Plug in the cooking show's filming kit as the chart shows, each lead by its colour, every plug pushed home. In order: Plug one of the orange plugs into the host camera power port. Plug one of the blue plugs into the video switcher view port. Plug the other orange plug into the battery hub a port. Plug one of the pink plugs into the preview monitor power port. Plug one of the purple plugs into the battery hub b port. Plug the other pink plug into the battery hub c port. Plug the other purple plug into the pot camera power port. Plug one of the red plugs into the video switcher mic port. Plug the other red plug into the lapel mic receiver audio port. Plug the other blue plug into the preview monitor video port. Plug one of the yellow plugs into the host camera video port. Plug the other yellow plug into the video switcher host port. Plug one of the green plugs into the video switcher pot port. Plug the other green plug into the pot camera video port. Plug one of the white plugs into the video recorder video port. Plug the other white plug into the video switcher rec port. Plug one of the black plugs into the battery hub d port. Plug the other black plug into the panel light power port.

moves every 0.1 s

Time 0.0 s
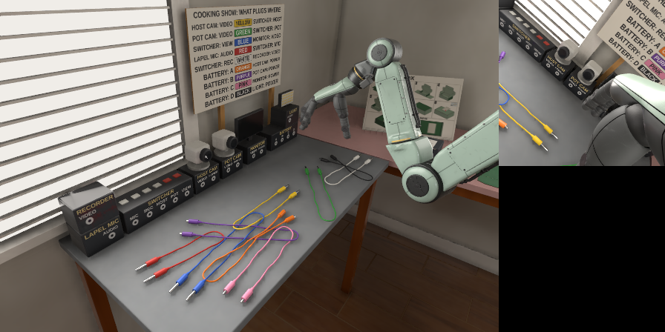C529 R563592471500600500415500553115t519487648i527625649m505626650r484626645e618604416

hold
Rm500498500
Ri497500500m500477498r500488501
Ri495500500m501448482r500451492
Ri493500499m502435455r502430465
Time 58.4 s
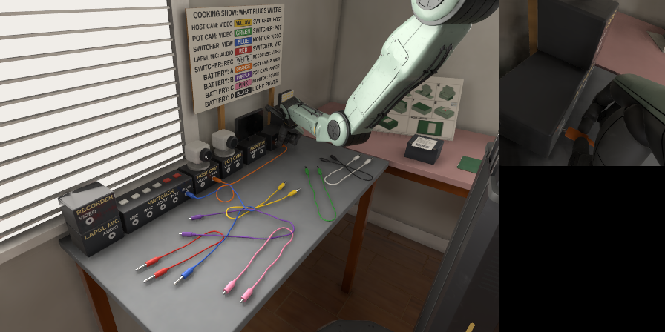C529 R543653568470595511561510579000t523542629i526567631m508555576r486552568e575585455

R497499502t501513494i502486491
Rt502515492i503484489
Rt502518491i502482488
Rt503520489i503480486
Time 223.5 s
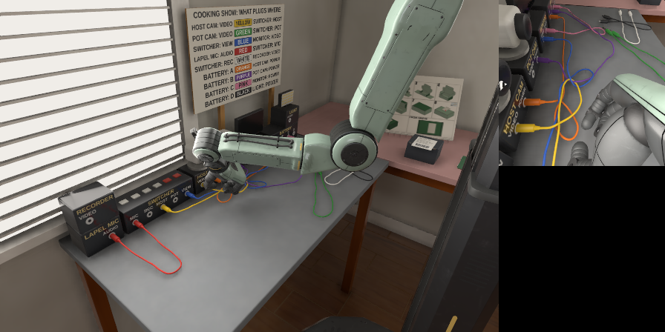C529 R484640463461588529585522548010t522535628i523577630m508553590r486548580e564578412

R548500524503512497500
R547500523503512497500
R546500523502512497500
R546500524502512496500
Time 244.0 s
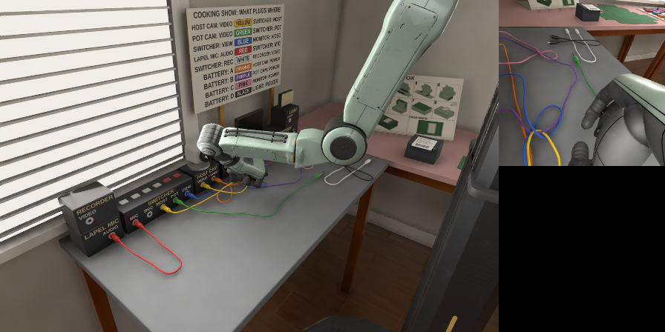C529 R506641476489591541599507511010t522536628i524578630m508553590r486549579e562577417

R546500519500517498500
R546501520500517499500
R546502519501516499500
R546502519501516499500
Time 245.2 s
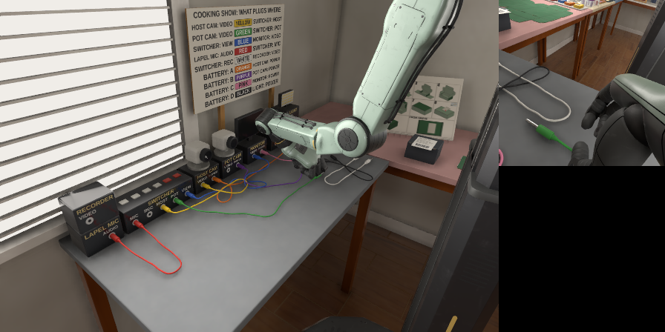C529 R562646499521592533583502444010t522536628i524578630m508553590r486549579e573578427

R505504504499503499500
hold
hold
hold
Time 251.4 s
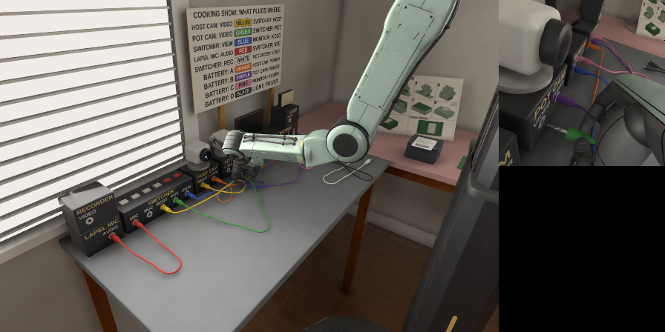C529 R498654503475594524567499574000t521542629i524567631m508554575r486552567e565577421

R495499505t502511495i502489494
R496500504
R496500503
R496500503
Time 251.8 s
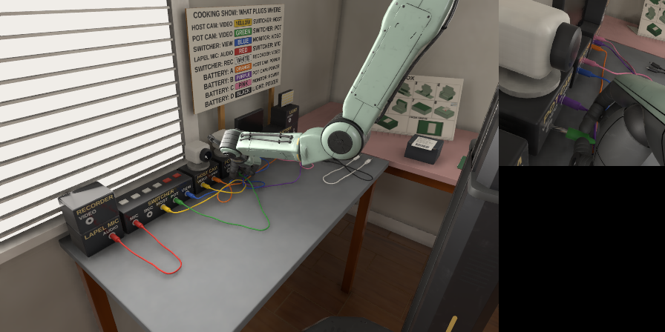C529 R496653505475594524567499574000t521542629i524567631m508554575r486552567e563576423

R497500502
hold
hold
hold
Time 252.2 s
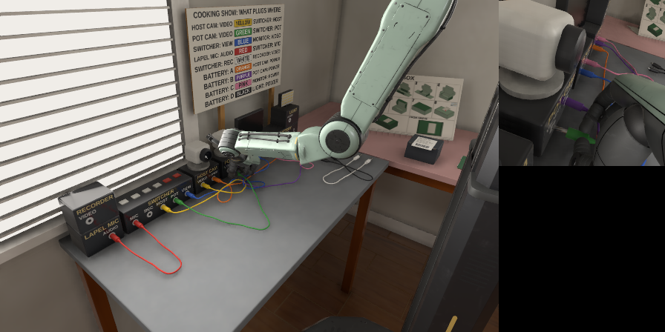C529 R495653505475594524567499574000t522542629i524567631m508554575r486552567e562576423

R498500501501500502500
R496500503503500504500
R495500504505500505500t502512494i502488493
R495500504505500505500
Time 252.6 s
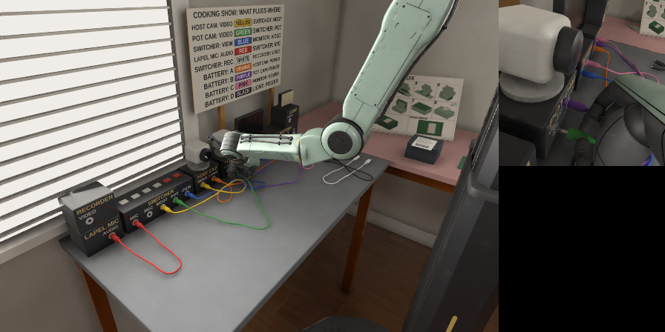C529 R494653506470591528567499574000t521542628i524568631m508554575r486552567e563576423

R493499505503500504500t503515493i503486492
R493499505t503517492i503484491
R493499506t504519490i504482489
R491499507t505521489i504480487
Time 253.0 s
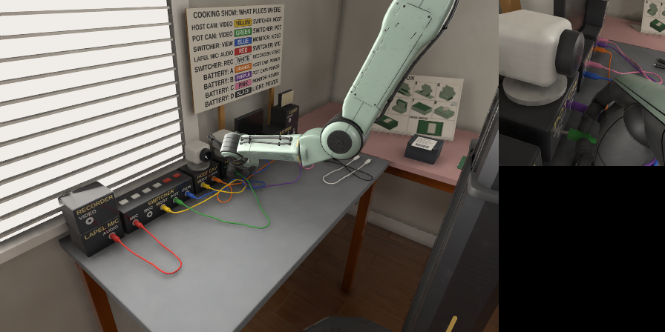C529 R493653507468590530568500574000t519543628i525568631m508554575r486552567e563576423

R490499508t506523487i504478485
R489499509
R489499509
R490499508
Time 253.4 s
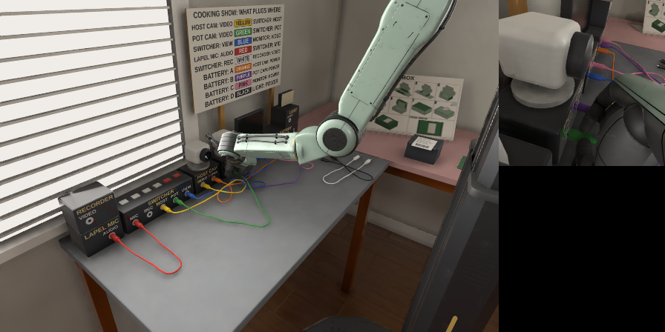C529 R490653509468590530568500574000t519543628i524568631m508554575r486552567e560575424

R492499507
hold
R496499504
R497499502
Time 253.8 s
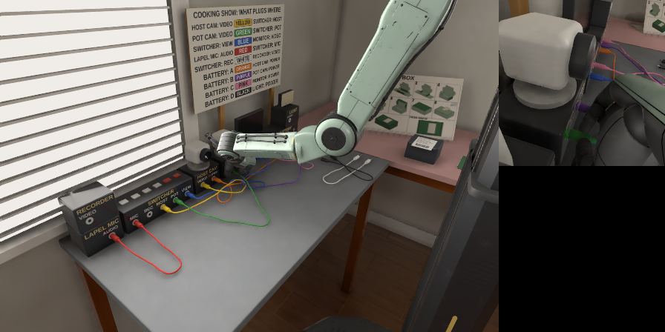C529 R490653509468590530568500574000t519543628i524568631m508554575r486552567e560575425

R498500502
hold
hold
R498500502t503512495i502488494
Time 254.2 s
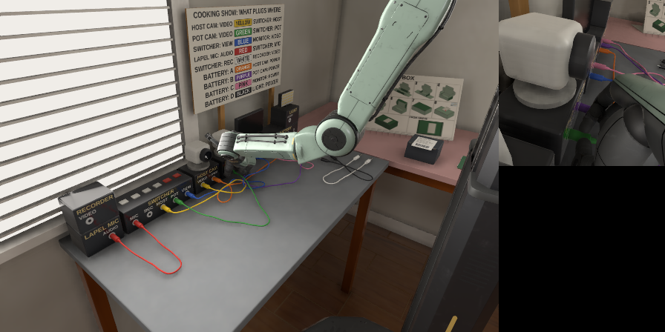C529 R490653509467590530567500574000t519543628i524568631m508554575r486552567e560575425

R499500501t499500500i500499500
Rt500499500i500501500
R500501501
Rt501499500i500501500
R500499500i500501500
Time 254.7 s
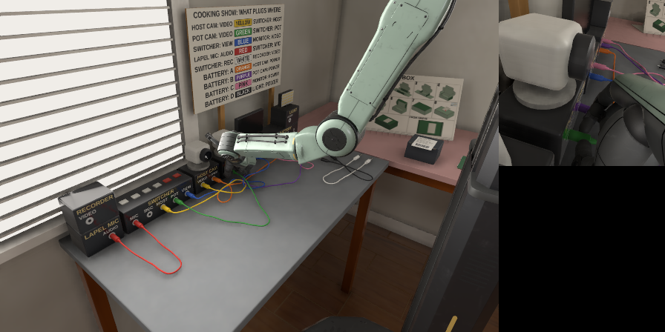C529 R490653509467590530567500574002t519541628i524569631m508554575r486552567e560575424

R501493499t500495500i499505499m500500501r500500501
R503487498500501500500t502492501i499509499m500499506r500498506
R509480494500504500500t502494500i499507499m500497509r500497508
R517476491500507500500t502499500m500498509r500497508
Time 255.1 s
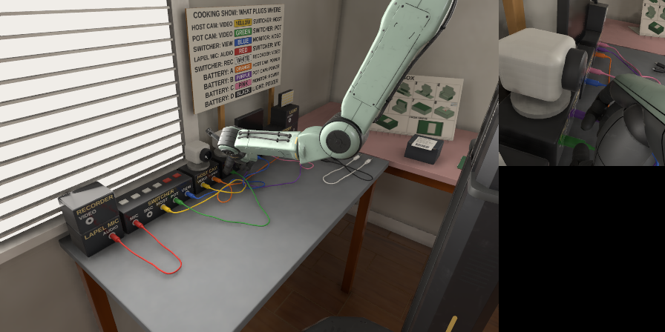C529 R492647508468590531569500572012t520534629i523577630m508553581r486550572e563577422

R531480495500512500500m500500507r500499506
R544488500500516500500t501502500m500501505r500500504
R551494505500517500500r500500503
R552497508500518500500m500500502
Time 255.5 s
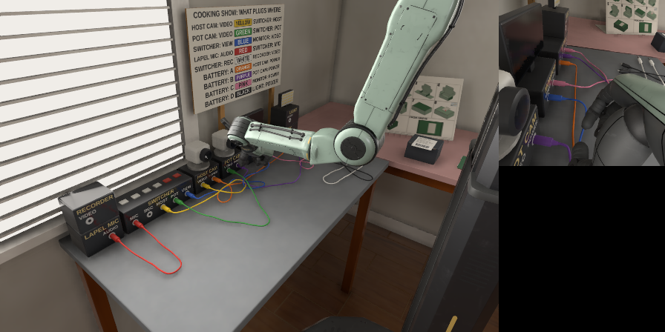C529 R510641508475589537583501556010t522536628i523578630m508553588r486548579e572579419

R552499508501518499500
R552500507501518499500
R552499508500519499500
R552499508500519499500
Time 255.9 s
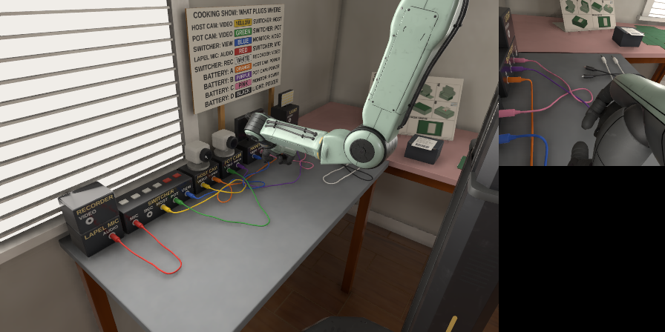C529 R533640512485589542595501531010t522536629i523578630m508552589r486548579e577580417

R552500508501518499500
R552501509501518499500
R552500509501519499500
R552500508501519499500
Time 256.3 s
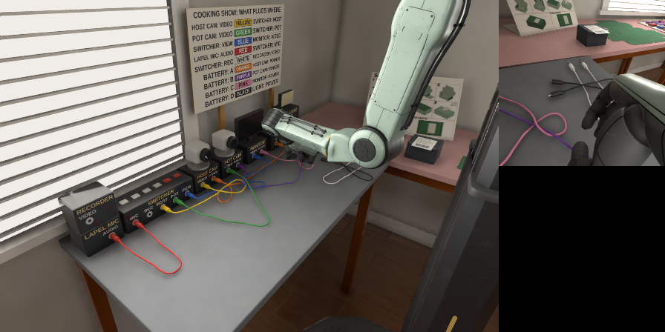C529 R557640516498589545600501504010t522536629i523578630m508552589r486548579e580580418

R552501508501519499500
R552501508500518498500
R552500509500518498500
R552501509501519499500
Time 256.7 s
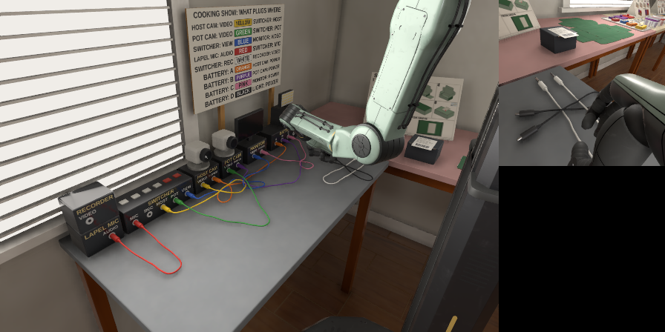C529 R580641519511589544597500477010t522536629i523578630m508552589r486548579e581580421

R552502509501519499500
R552502508500518499500
R552503509501518499500
R551505509501518498500
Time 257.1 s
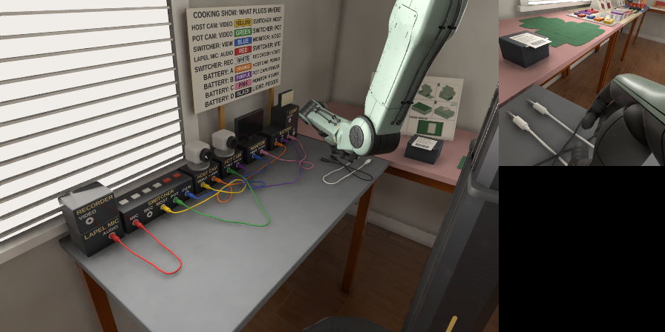C529 R604642523522589541587501451010t522536629i523578630m508552589r486548579e583578429

R546507509500516498500
R539509510500514499500
R527510509500510500500
R516508507500506500500
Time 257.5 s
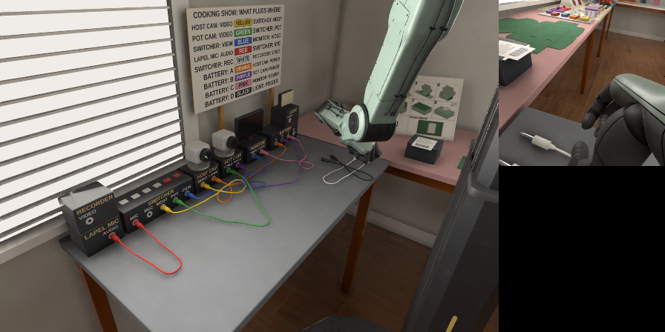C529 R621646527531588535575500434010t522536629i523578630m508552589r486548579e585575442

R507504503500503499500
R502501501
hold
hold
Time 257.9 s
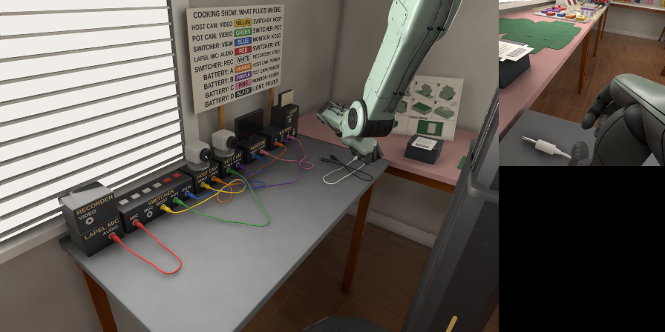C529 R623647528532588534574499432010t522536629i523578630m508552589r486548579e585574445

R505504505500501500500
R510508511
R514513516
R515517517500501501500
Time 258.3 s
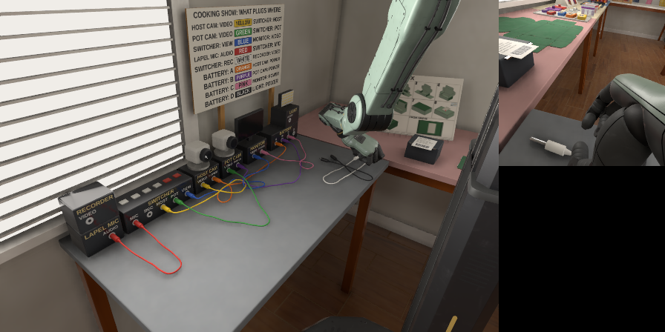C529 R627651533533588534573499432010t522536629i523578630m508552589r486548579e586571452

R512516513
R506513507
R503509503
R502506501
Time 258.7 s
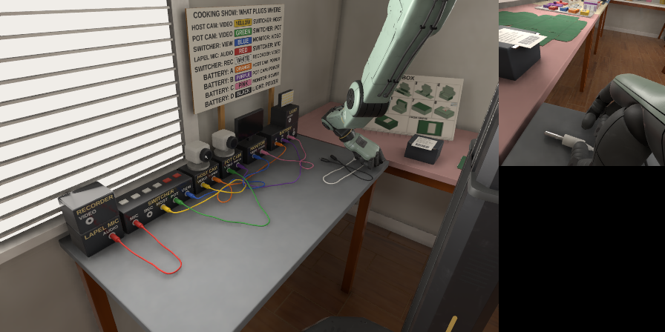C529 R631657537533588534572500431010t522536629i523578630m508552589r486548579e588565462

R501504501
R501505501
R501504501
R500503501
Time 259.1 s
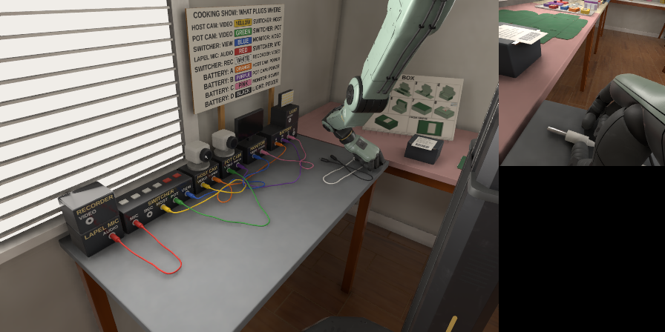C529 R631659537532588534572500431010t522536629i523578630m508552589r486548579e588563464

R500502500
hold
Rt500499501
R500501500
hold
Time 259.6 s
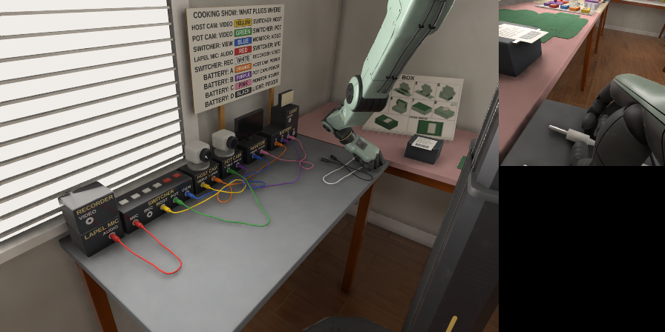C529 R631659537532588534572500431010t522536628i523578630m508552589r486548579e588563465

hold
Rt500500501i500499501
Rt500504501i501496501
Ri501495500
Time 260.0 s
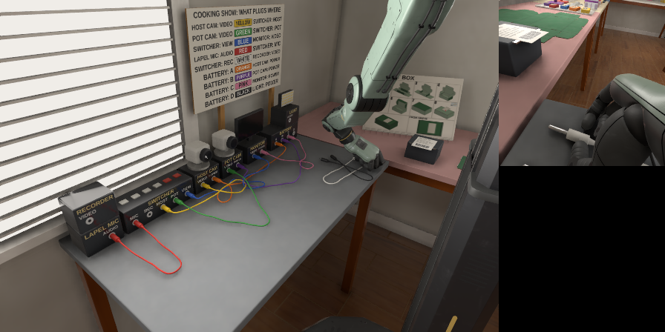C529 R631659537532588534572500431008t522537629i524577631m508552589r486548579e588563465

Rt500503500i501495500
Ri500495500
Rt499501500i500495500
Rt499501500i500495500
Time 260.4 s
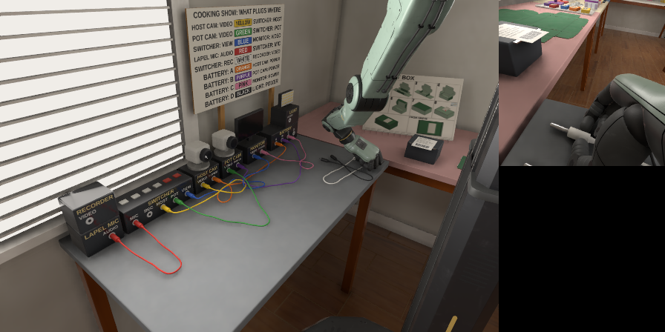C529 R631659538532588534572500431003t523540629i524570631m508552589r486548579e588563465

Rt499499500i500499500
Rt500507496i501493495m500500498r500500499
Rt501516492i503486491m500500496r500500496
Rt502522488i504481487
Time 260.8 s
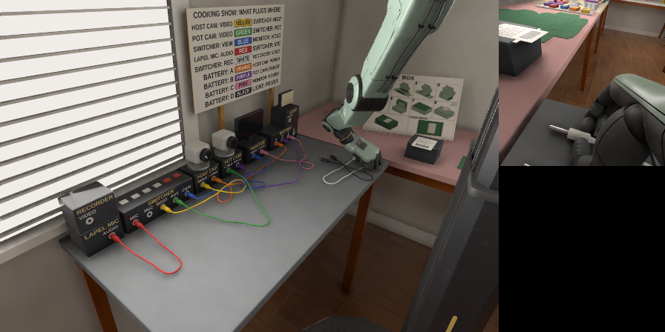C529 R631659537532588534572500431000t523541627i525568629m508552587r486548578e588563465

Rt502516492i503485491m500500496r500500496
Rt502514494i503487493m500500496r500500497
Rt501510496i501490496m500500496r500500497
Rt501509496i499491496m500500496r500501497
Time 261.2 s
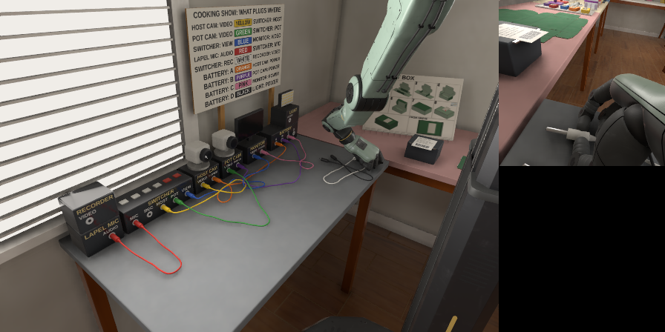C529 R631659537532588534572500431000t523542628i529568630m508553582r486548573e588563465

Rt502511495i498489494m500500496r500501497
Rt502514494i501487493r500501497
Rt503516492i503485491m500500497r500501497
Rt503518491i504483490m500501497
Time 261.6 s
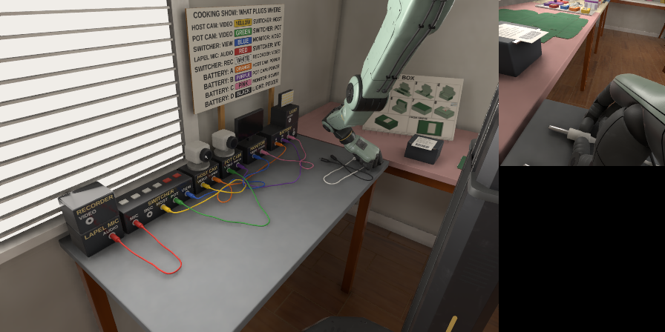C529 R631659537532588534572500431000t522542628i525568630m508553578r486550570e588563465

Rt503521488i504480487r500501498
R500499500m500501499r500502499
R500497500t503522488i504479487
R500496500t503518491i503482490m500501499r500501499
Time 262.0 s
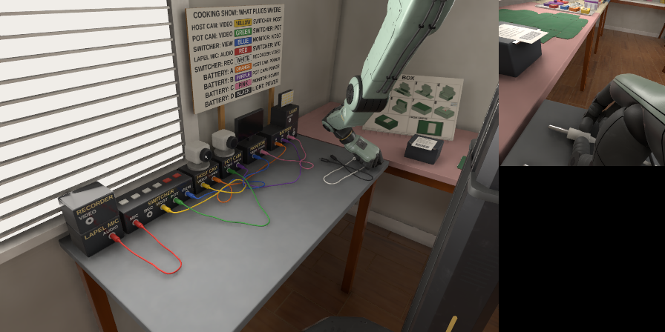C529 R631659537532588534572500431000t523542628i525568630m508554576r486552568e588563464

R500494500t502514493i502486492m500501498r500501498
R500490500t502510495i501490495
R500487500
R500488500m500500501r500500501
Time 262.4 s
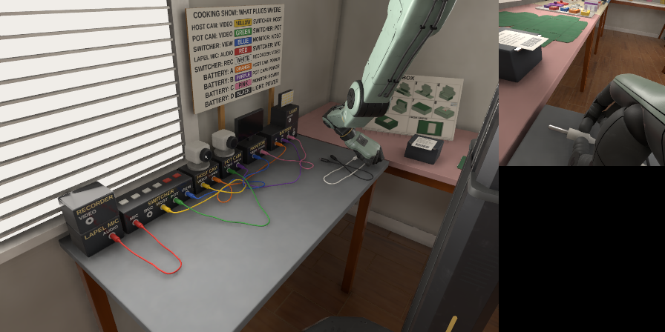C529 R631655537532588534572500431000t523542628i524567631m508555574r486553566e588566460

R500490500
R500495500
R500499500
Rr500499500
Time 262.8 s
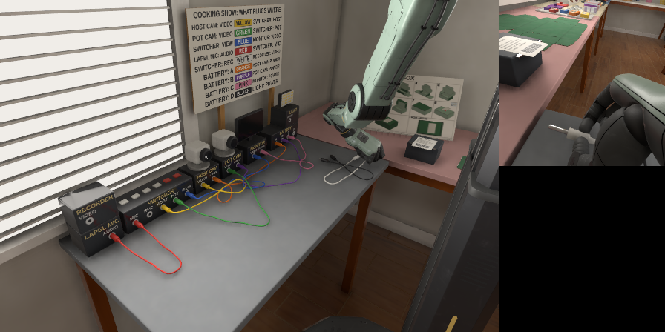C529 R631652537532588534572500431000t523542628i525567631m508555575r486552567e588567459

hold
R500498500
R498494498501499500500
R494489496501497500500
R485485490501496501500t501511495i502489494
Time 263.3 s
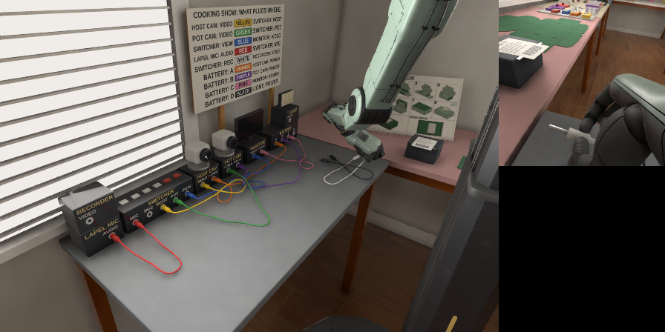C529 R630649537531588535574501433000t523542628i525567631m508555575r486552567e588569454

R477483485501495501500t502512495
R470484480501493501500t502514493i503487492m500499501
R464485475501492501500t502517491i503484490
R460487472501491501500t503519489i504482488
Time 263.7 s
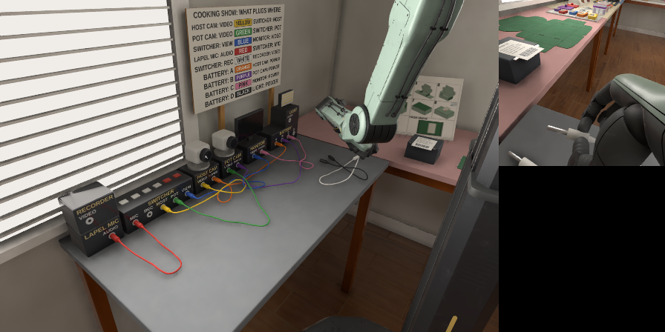C529 R617642528526588539580503440000t523542628i527567631m508554576r486552567e585576437

R458489471501491502500t503521488i502480486
R458489470501491502500t504522487i503479486
R458490469500490502500
R458491469500490503500
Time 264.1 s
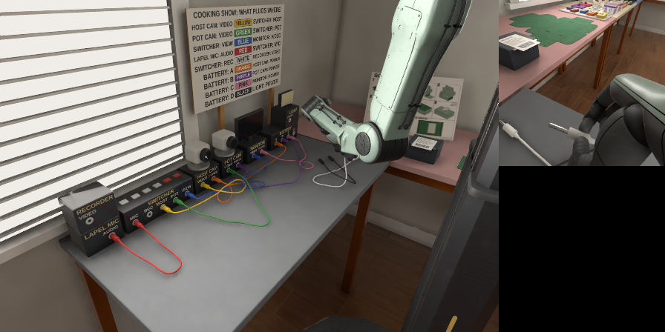C529 R598637515518588544588506453000t523542628i525567631m508554576r486552567e585580419

R458491470501491503500
R458491470501491503500
R457491469500490503500
R457491469500490503500
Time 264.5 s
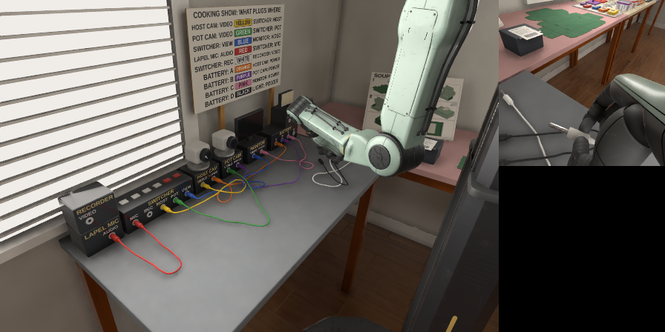C529 R579632501508588547593510466000t523542628i525567631m508554576r486552567e588581407

R458491470500489503500
R458492470500489504500
R458492470500489505500
R458492470501489505500
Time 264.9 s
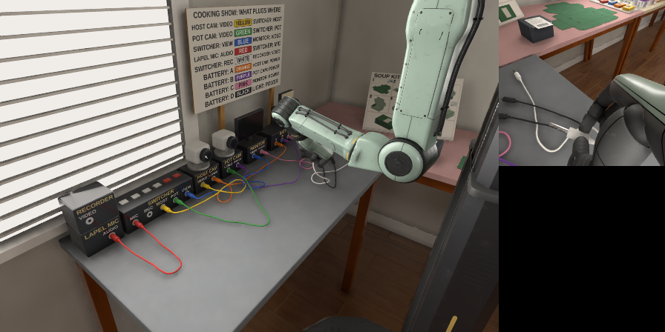C529 R560628487496587548597514482000t523542628i525567631m508554576r486552567e593581403

R458492470501489505500
R457492470500488506500
R457492470500487506500
R458492470501487506500
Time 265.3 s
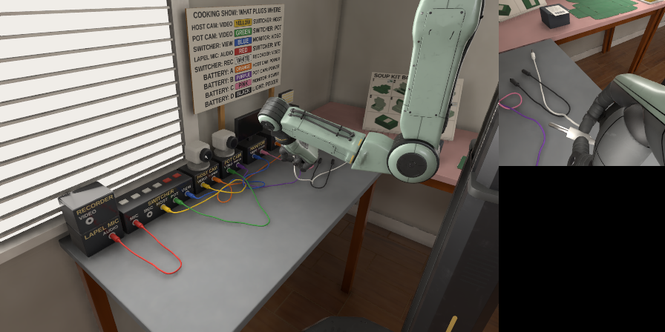C529 R540624474481586548598521500000t523542628i525567631m508554576r486552567e596580403

R458493470501488507500
R458493470500488507500
R457492471500487507500
R457492471500487506500
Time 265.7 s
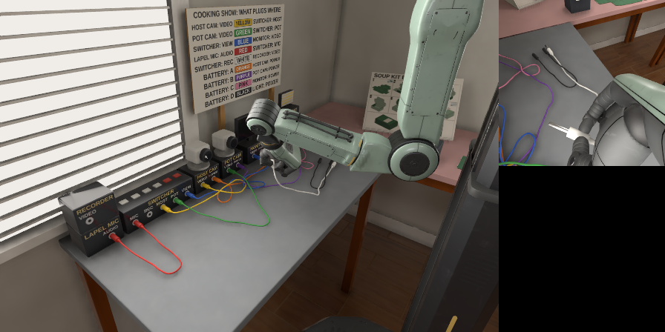C529 R521620460465582545594530518000t523542628i525567631m508554576r486552567e595581406

R457492470500488505500
R456492470500489505500
R456491470499489505500
R456491470499489504500
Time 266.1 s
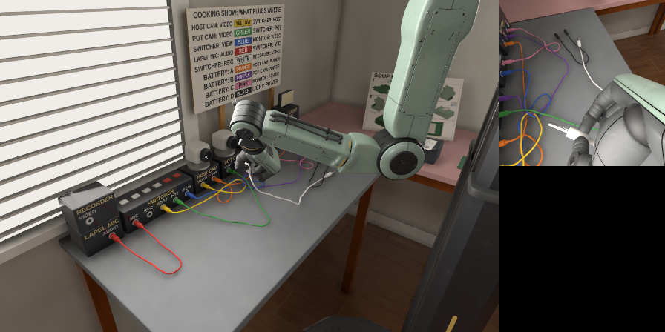C529 R502616446452579539587536533000t523542628i525567631m508554576r486552567e587581407

R456491471499490503500
R456492472498490502500
R456491472498490501500
R455490471499491501500
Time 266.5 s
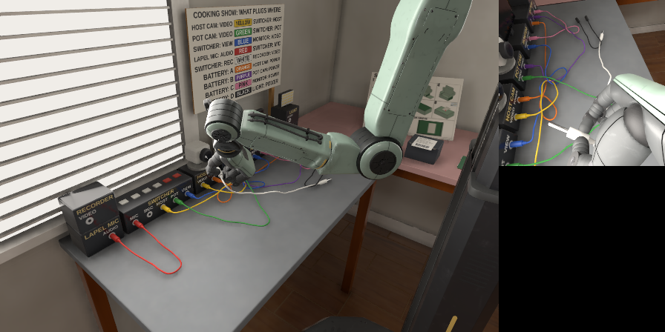C529 R482612433445578530580539545000t523542628i525567631m508554576r486552567e573580406

R455490472498492500500
R456490473498492499500
R455490473498492499500
R455490473497492498500
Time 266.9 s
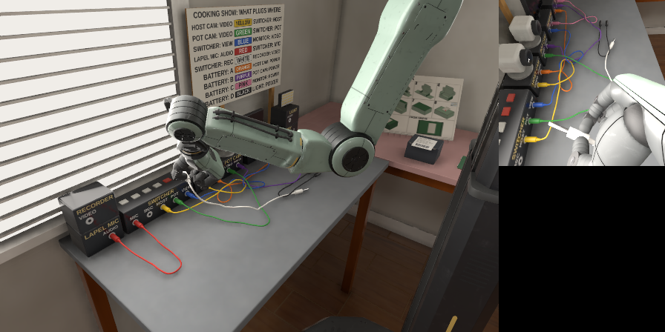C529 R462608420443579522575538554000t523542628i525567631m508554576r486552567e555575401

R455490475497492498500
R455490476498491499500
R454489477498491499500
R454490478497491499500
